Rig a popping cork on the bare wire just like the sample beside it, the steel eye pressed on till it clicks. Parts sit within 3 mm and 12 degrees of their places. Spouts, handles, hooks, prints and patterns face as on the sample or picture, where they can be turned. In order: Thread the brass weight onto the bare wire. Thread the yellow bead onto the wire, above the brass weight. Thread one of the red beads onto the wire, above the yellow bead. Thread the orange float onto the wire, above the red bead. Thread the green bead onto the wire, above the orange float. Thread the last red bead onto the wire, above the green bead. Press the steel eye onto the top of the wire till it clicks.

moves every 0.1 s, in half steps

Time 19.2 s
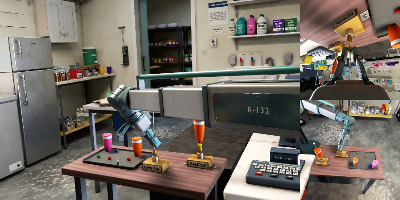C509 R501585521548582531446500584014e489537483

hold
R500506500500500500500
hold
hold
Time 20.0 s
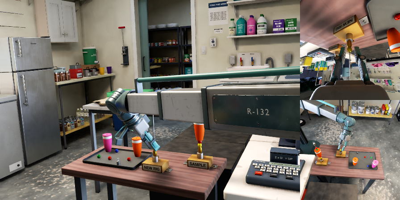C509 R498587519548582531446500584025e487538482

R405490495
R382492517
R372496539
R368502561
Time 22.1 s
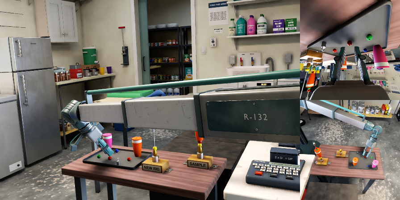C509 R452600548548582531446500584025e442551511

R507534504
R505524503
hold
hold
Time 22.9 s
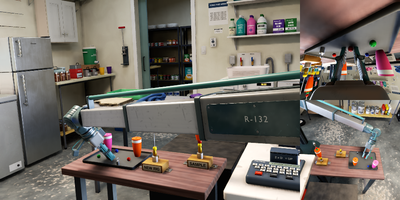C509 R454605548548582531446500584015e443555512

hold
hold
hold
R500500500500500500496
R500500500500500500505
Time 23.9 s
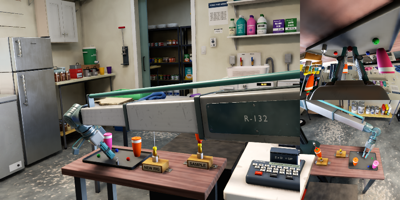C509 R454602547548582531446500584013e443553511

R543412477
R559394466
R571384460
R578380453
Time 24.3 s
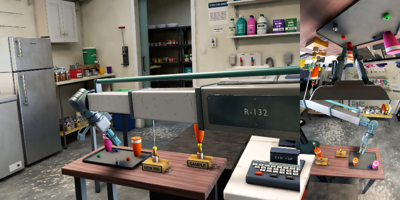C509 R463586542548582531445500584013e451540506

R582380452
R584382452
R586382451
R587384451
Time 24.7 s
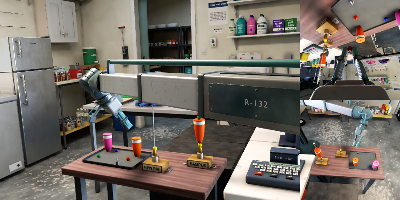C509 R477567535548582531445500584013e464523499

R587386451
R589388448
R591390448
R587402451
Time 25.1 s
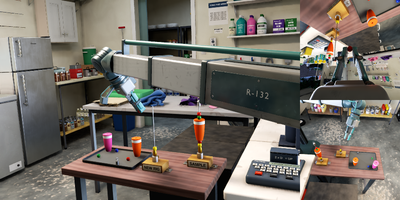C509 R491550527548582531445500584013e477507490

R580418455
R562446464
R544470474
R527488486
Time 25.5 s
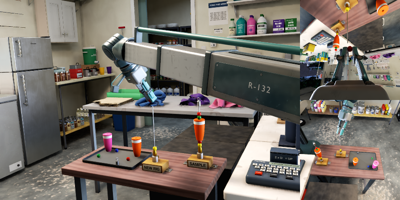C509 R500541521548582531445500584013e487498484

hold
hold
hold
hold
R499512498
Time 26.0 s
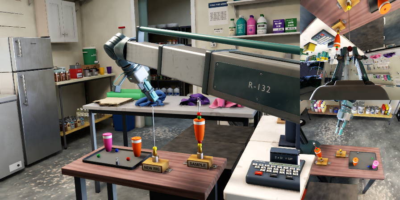C509 R501541521548582531446500584013e489498483

R499522498
R499528498
R500526500
R500526500
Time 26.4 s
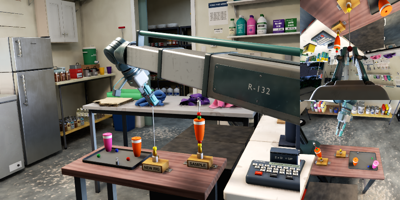C509 R501545521548582531446500584013e489501483

R500532500
R500548500
R500568500
R500592500
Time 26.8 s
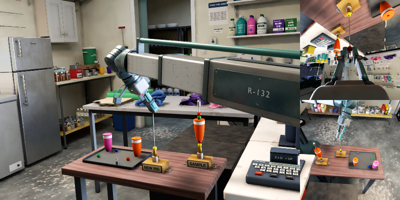C509 R501552521548582531446500584013e489507483

R500608500
R500618500
R500620500
R500612500
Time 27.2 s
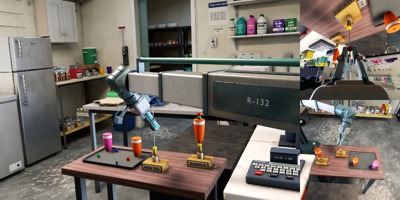C509 R501571521548582531446500584013e489522483

R499600498
R499578498
R499556498500500500512
R500532500
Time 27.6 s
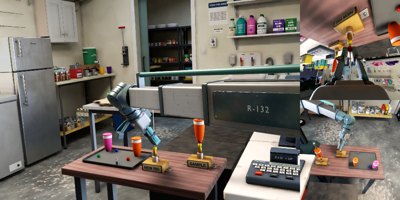C509 R501583521548582531446500584014e489534483

R500516500
hold
hold
hold
R486496494
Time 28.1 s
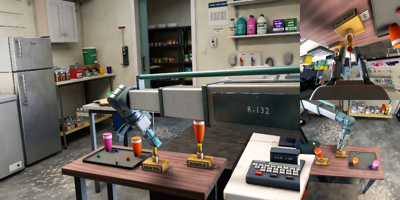C509 R501584521548582531446500584025e489536483

R467492489
R442484495
R424478512500500500533
R417472550
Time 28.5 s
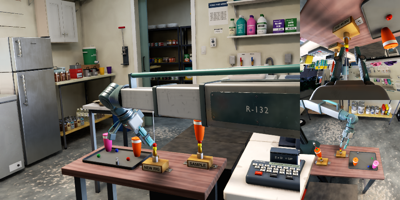C509 R493582520548582531446500584025e482534482

R422472586
R435476618
R451484634
R466496636
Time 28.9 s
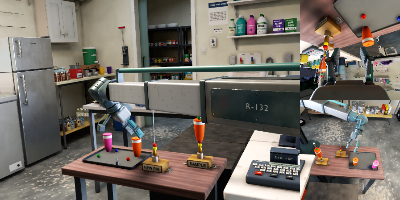C509 R482578538549582531446500584058e471531498

R475510625
R485522594
R492530563
R498524534
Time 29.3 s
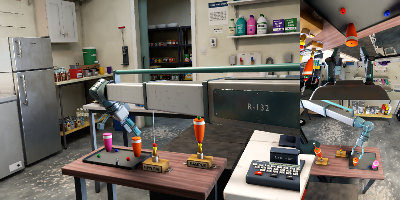C509 R480581553549582531446500584058e467533514

hold
hold
hold
hold
R503512503
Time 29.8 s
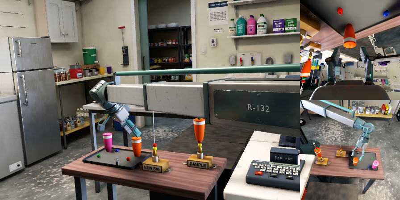C509 R480582554548582531446500584058e467534516

R508524506
R512538507
R512544507
R510540505
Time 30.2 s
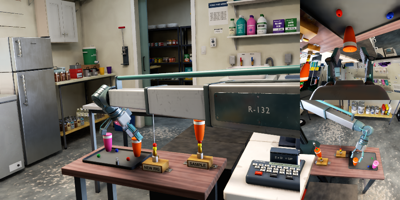C509 R482588555548582531446500584058e468539516

R507534504
R505522503
R502514501
hold
